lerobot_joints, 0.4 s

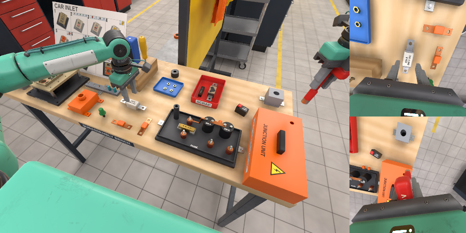R joints 113 42 -108 89 -74 88 -157, 642 -255 216, 0 -1 -100, 37 -93 1, 21. L joints 77 63 -79 107 85 -91 127, 550 358 71, 0 -1 -100, -99 11 0, 42. Torso joints 657. Base. Camera 129 26 543, 60 21 -77, 32 -95 0
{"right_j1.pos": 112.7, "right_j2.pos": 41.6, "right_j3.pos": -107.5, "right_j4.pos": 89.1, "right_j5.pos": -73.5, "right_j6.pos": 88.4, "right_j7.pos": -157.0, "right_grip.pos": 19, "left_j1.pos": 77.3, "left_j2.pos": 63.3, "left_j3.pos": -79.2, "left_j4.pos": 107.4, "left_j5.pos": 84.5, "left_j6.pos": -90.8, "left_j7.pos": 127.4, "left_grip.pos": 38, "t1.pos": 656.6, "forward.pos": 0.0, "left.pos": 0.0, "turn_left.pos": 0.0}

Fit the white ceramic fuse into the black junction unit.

{"right_j1.pos": 112.8, "right_j2.pos": 41.6, "right_j3.pos": -107.5, "right_j4.pos": 89.1, "right_j5.pos": -73.5, "right_j6.pos": 88.5, "right_j7.pos": -157.0, "right_grip.pos": 0, "left_j1.pos": 76.9, "left_j2.pos": 63.4, "left_j3.pos": -79.3, "left_j4.pos": 107.3, "left_j5.pos": 84.2, "left_j6.pos": -90.5, "left_j7.pos": 127.6, "left_grip.pos": 38, "t1.pos": 656.5, "forward.pos": 0.0, "left.pos": 0.1, "turn_left.pos": 0.0}
